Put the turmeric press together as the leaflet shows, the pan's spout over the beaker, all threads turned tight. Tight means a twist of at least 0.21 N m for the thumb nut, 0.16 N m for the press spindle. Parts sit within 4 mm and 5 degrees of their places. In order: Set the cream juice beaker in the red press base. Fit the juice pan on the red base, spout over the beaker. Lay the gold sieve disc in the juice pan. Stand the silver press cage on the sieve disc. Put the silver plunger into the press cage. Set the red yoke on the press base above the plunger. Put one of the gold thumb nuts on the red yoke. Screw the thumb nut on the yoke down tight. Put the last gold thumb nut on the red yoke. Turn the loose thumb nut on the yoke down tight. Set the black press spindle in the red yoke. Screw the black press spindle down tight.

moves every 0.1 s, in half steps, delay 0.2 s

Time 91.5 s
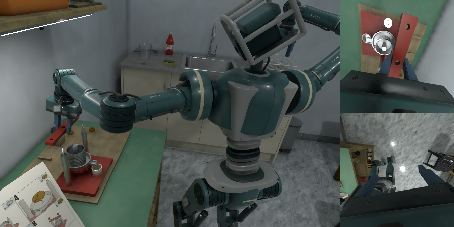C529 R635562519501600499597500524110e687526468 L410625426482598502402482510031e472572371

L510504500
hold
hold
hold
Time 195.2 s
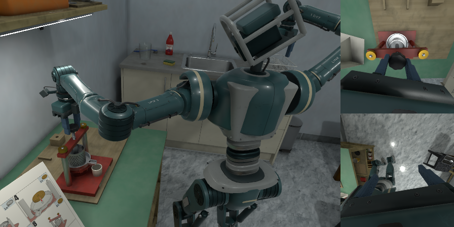C529 R635562519500600499597500524110e687526468 L417624425500600501537499593042e470578373

hold
hold
hold
L500502500500492500500
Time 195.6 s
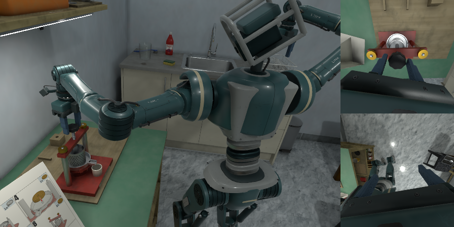C529 R636562519500600499597500524110e687526468 L417623426500600500537500593052e470578373

L500502500500452500500e500502500
L500502500500410500500
L500500500500390500500e502500498
L500500500500386500500
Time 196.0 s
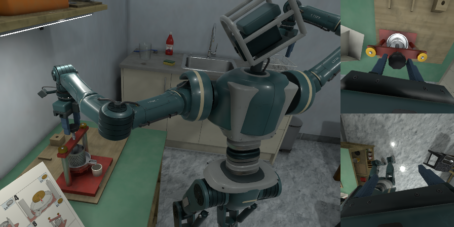C529 R636563519500600499597500524110e687527468 L417624426500600500515500599052e469578373

L500500500500384500500e502498498
L500500498500384500500
L500500500500386502500e502500498
L500500500500386502500
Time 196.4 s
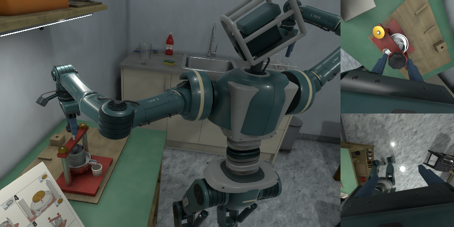C529 R636562519500600499597500524110e687526468 L417624426500600500437500578052e469577373

L500500500500384500500
L500500500500384500500e500496500
L500500500500384500500
L500500500500386500500
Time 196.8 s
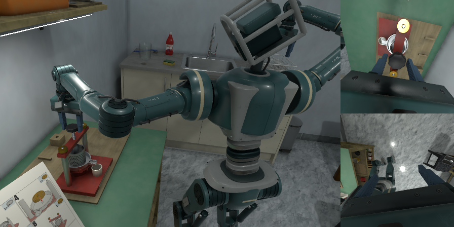C529 R636562519500600499597500524110e687526468 L417624425500600500400500506052e470576373

L500500498500386500500e502492500
L500500500500386502500
L500500500500384500500e500498500
L500498500500384500500
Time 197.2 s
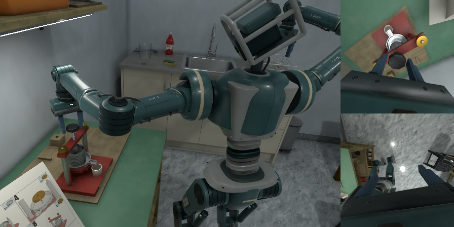C529 R636563519500600499597500524110e687526468 L417624425500600500428501430052e470575373

L500500500500384500500
L500500500500386500500e502492500
L500500500500386500500
L500500500500384500500e500498500
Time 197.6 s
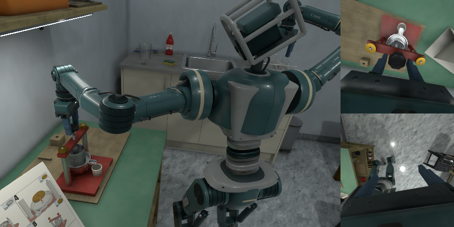C529 R636563519500600499597500524110e687526468 L417624425500600500504500400052e470573373

L500500500498384500500
L500500500500386500500
L500500500500386500500e502492500
L500500500500392500500
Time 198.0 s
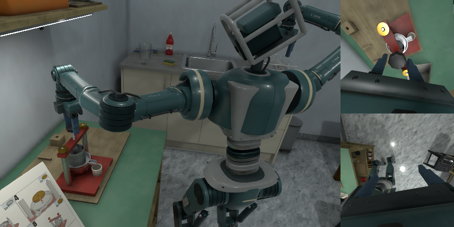C529 R636562519500600499597500524110e687526468 L417624425500600500577500436052e470572373

L500500502500430500500
L500500500
L500500500500496500500
L500500500500500500480
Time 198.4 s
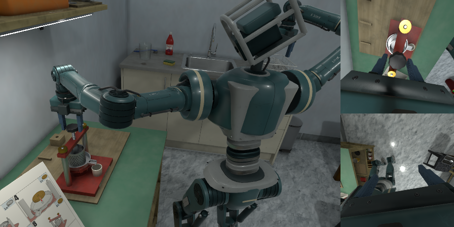C529 R636562519500600499597500524110e687526468 L417624426500600501600500492052e470570373

hold
hold
hold
L500500500500508500500
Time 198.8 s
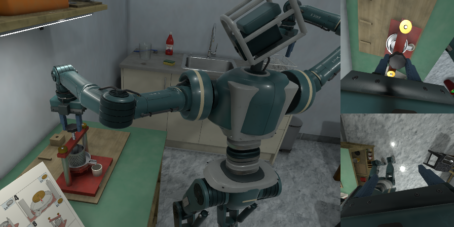C529 R636562519500600499597500524110e687526468 L417624425500600501600500493043e471569373

L500500500500548500500e498510500
L500500500500590500500
L500500500500610500500e498510500
L500500500500614500500
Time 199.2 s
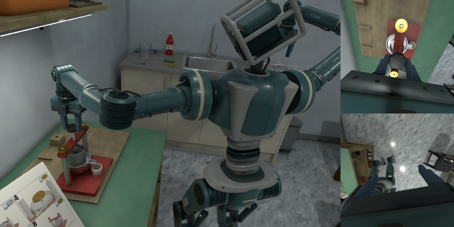C529 R636563519500600499597500524110e687526468 L417624425500600500596500470043e470570373

L500500500500616500500e498510500
L500500500500616500500
L500498500500616500500e498512500
L500498500500616500500
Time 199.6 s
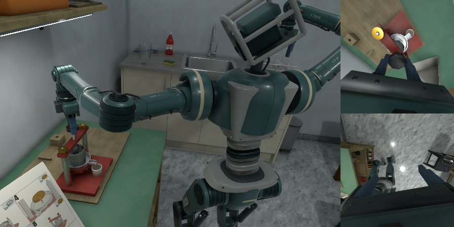C529 R636562519500600499597500524110e687526468 L417624425500600500543500410043e470572373

L500498500500616500500e498510500
L500498500500616500500
L500498500500616500500e498510500
L500498500500616500500
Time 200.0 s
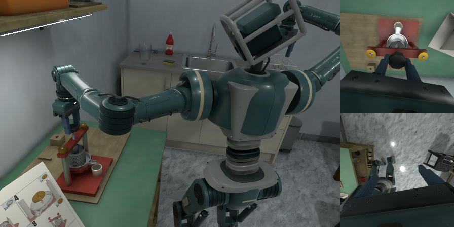C529 R635562519500600499597500524110e687526468 L417624426500600500462500408043e470574373

L500498500500616500500e498506502
L500498500500616500500
L500496500500616500500e498506502
L500496500500616500500
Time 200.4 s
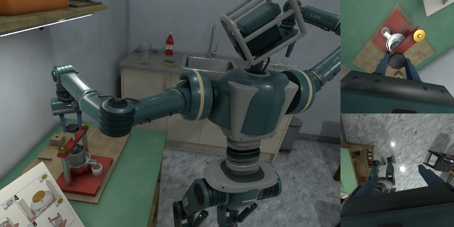C529 R636563519500600499597500524110e687526468 L417624426500600501406500467043e470575373

L500496500500616500500e496508502
L500496500498616500500
L500496500498616500500e496508502
L500496500498616500500
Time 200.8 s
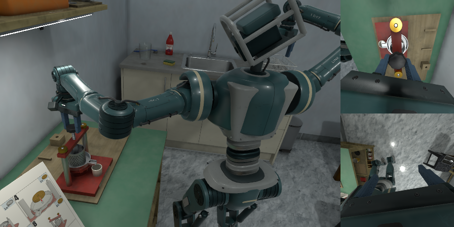C529 R635562519501600499597500524110e686526468 L417624426500600501412500548043e470577373

L498496500498616500500
L498496500498616500500e498504502
L498496500498616500500
L498494500498608500500
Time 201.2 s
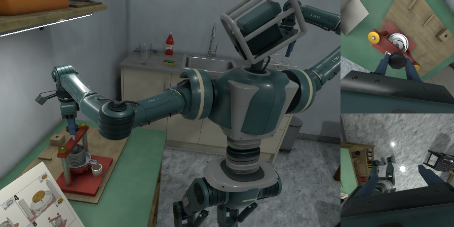C529 R636562519500600499597500524110e687526468 L417624426500600501477499597043e470577373

L498494500498570500500e498500502
hold
hold
hold
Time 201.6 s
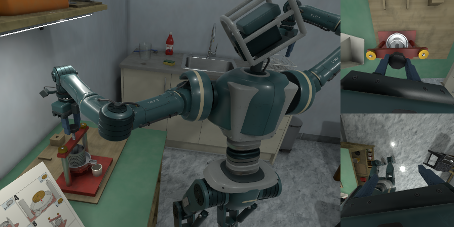C529 R635563519500600499597500524110e687526468 L417624425500600501538499592043e470578373

L498494500498500500510
hold
hold
hold
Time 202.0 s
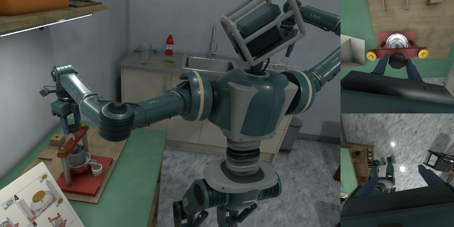C529 R635562519500600499597500524110e686527468 L417624425500600501539499592048e470579373

L502502500500492500500
L502500500500452500500
L500500500500410500500e502498498
L500500500500390500500
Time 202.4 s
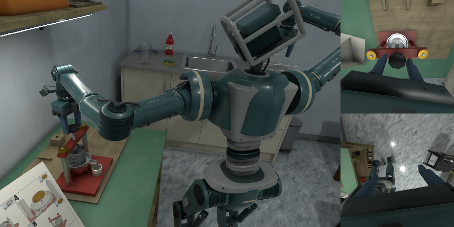C529 R636563519500600499597500524110e686527468 L417624426500600500533500594053e469578373

L500502500500386500500e500498500
L500500500500384500500
L500500500500384502500e502500498
L500500500500384502500
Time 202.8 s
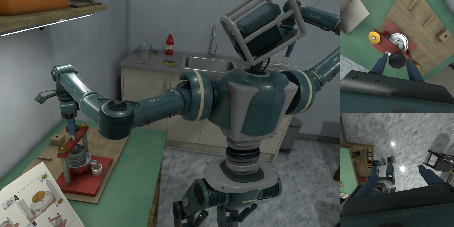C529 R636562519500600499597500524110e687526468 L417624425501600500457500590053e469577373

L500500500500384500500
L500500500500384500500e500498500
L500500500500384500500
L500500500500384500500
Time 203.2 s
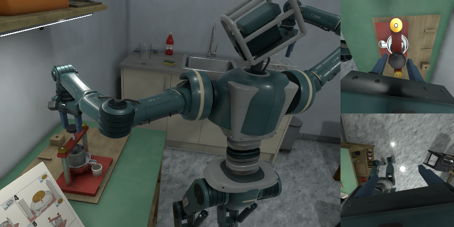C529 R636562519500600499597500524110e687526468 L417624426500600500404500528053e470576373

L500500498500384500500e502492500
L500500500500386502500
L500498500500386502500e500498500
L500498500500384500500
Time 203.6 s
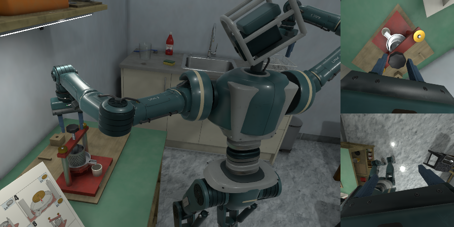C529 R636563519500600499597500524110e687526468 L417624425500600500415501447053e470575373

L500502500500384500500
L500502500500384500500e502492500
L500498500500384500500
L500500500500384500500e500498500
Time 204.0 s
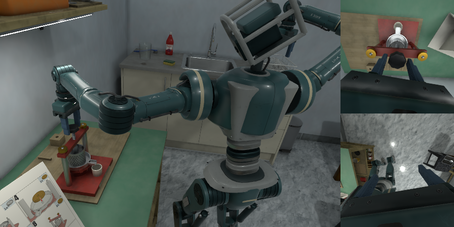C529 R636563519500600499597500524110e687526468 L417624425500600500482500402053e470573373

L500500500500384500500
L500500500500384500500
L500500500500384500500e502492500
L500500500500386500500
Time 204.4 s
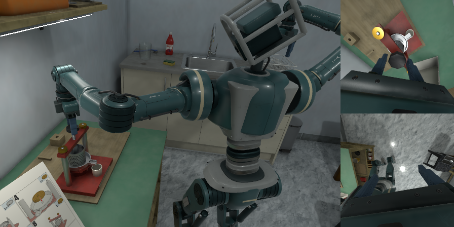C529 R636562519500600499597500524110e687526468 L417624425500600501562500421053e470572373

L500500500500392500500e500498500
L500500500500430500500
hold
hold
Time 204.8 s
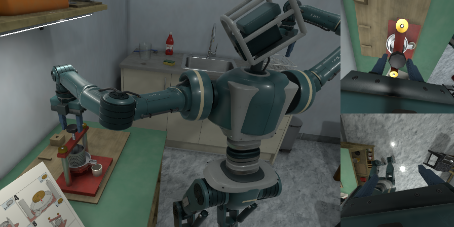C529 R636562519500600499597500524110e687526468 L417624425500600501599500488053e470571373

L500500500498500500480
hold
hold
hold
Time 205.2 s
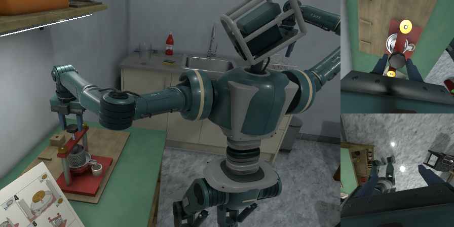C529 R636562519500600499597500524110e687526468 L417624425500600500600500493046e470570373

L500500500502508500500
L500500500502548500500
L500500500500590500500
L500500500500610500500e498510500
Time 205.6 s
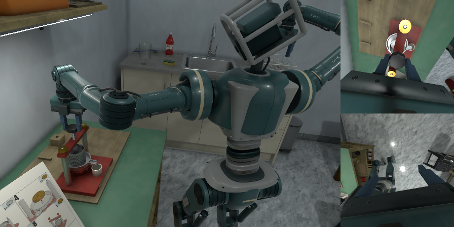C529 R636562519500600499597500524110e687526468 L417624425500600500599500487042e470570373

L500500500500614500500
L500500500500616500500e498512500
L500498500500616500500
L500498500500616498500e498512500
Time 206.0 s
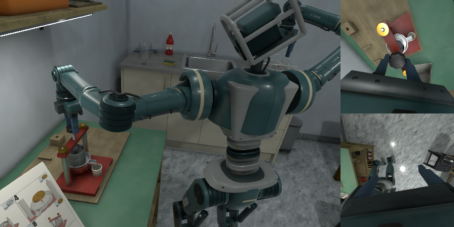C529 R636562519500600499597500524110e687526468 L417624425500600500561500421042e470572373

L500498500500616498500
L500498500500616500500
L500498500500616500500e498510500
L500498500500616500500
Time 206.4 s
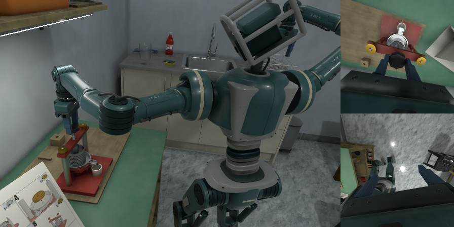C529 R636562519500600499597500524110e687526468 L417624426500600501481501402042e470574373

L500498500500616500500
L500498500500616500500e498504502
L500496500500616500500
L500496500498616500500e496512502
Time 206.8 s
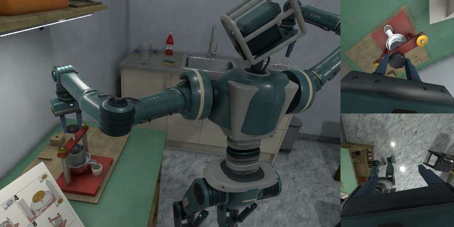C529 R636562519500600499597500524110e687526468 L417624426500600501414500448042e470575373

L500496500498616500500
L500496500500616500500
L500496500500616500500e498504502
L500496500500616500500
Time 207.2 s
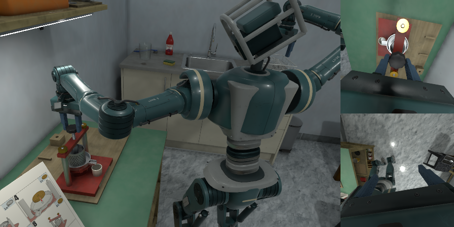C529 R635562519500600499597500524110e687526468 L417624426500600501404500529042e470577373

L500496500500616500500e498506502
L500496500500616500500
L500496500500616500500e496510502
L500494500500616500500
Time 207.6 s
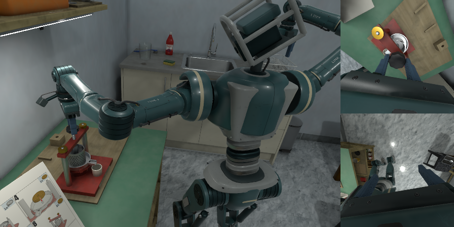C529 R635562519500600499597500524110e687527468 L417624425500600501458499591042e470577373

L500494500500608500500
L500494500500568500500
L500494500498526500500
hold
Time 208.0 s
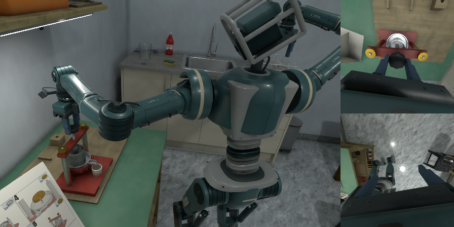C529 R635563519500600499597500524110e687526468 L417624425500600501534499594042e470578373

hold
L500494500500500500510
hold
L500496500498500500500
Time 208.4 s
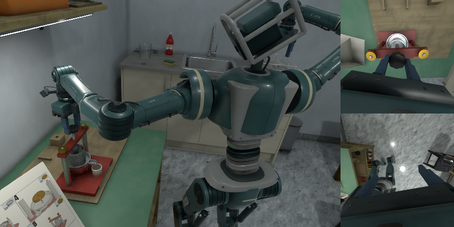C529 R635562519500600499597500524110e687526468 L417624425500600501538499592042e470578373

Le498504502
L500502500498476500500
L500500500500434500500e500504500
L502500500500402500500
